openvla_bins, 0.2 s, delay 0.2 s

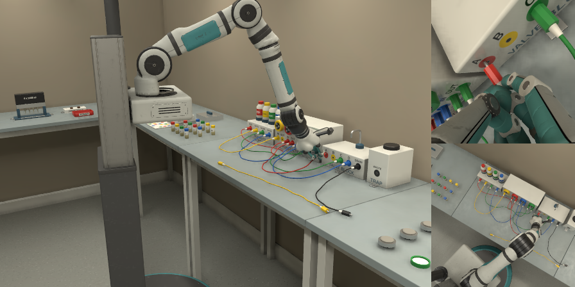R 413 51 1716, 52 61 60, -75 66 -1, 18, tips 0 29 93, 10 -3 148, -2 -8 132, 7 -11 112, -9 -2 148. Base. Camera 578, -3 -96 -27

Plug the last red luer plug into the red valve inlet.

132 126 130 139 134 107 33 128 129 129 128 128 128 128 128 128 128 128 128 127 128 128 128 128 128
